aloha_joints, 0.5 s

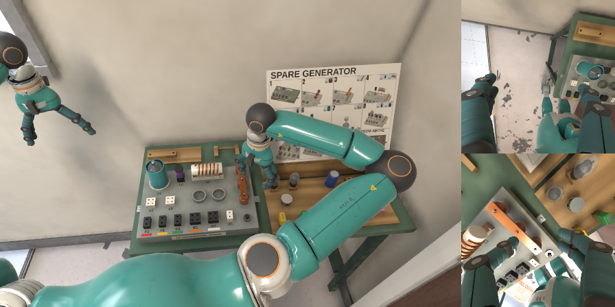R joints 120 100 -71 128 -68 93 10, 389 -291 950, 1 0 -100, -68 -73 0, 62, tips 0 -40 145, 12 39 146, -12 39 146. L joints 147 71 -84 85 -62 109 -40, 507 215 1110, 0 0 -100, 0 -100 0, 126, tips 0 75 145, 12 -74 147, -12 -74 147. Torso joints 362. Base. Camera -87 -134 1621, 65 -11 -75, -18 -98 -1
[2.561, 1.235, -1.465, 1.478, -1.083, 1.907, -0.705, 1.00, 0.000, 0.075, 0.145, 0.012, -0.074, 0.147, -0.012, -0.074, 0.147, 2.095, 1.747, -1.248, 2.239, -1.188, 1.631, 0.177, 0.49, 0.000, -0.040, 0.145, 0.012, 0.039, 0.146, -0.012, 0.039, 0.146, 0.362, 0.000, 0.000, 0.000]

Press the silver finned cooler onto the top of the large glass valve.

[2.561, 1.234, -1.465, 1.478, -1.084, 1.908, -0.705, 1.00, 0.000, 0.075, 0.145, 0.012, -0.074, 0.147, -0.012, -0.074, 0.147, 1.912, 2.016, -1.330, 2.298, -1.297, 1.463, -0.202, 0.50, 0.000, -0.040, 0.145, 0.012, 0.040, 0.146, -0.012, 0.039, 0.146, 0.361, 0.000, 0.000, 0.000]
